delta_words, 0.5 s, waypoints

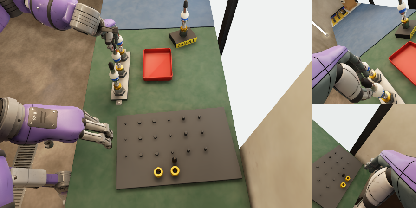R -175 424 175, 0 100 0, 98 0 18, 96, tips 15 -12 123, 21 106 124, 4 106 125, -13 107 122. L -188 614 630, 1 100 -1, -13 -1 -99, 24, tips 15 -27 124, 24 -67 125, 7 -66 125, -10 -40 65. Base. Camera 806, -3 86 51, 100 4 0

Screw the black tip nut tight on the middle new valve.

R right 0 L down 1 ccw 33 tipleft 1 open 1t500501500i500500500m500499499r500500500 B500500500
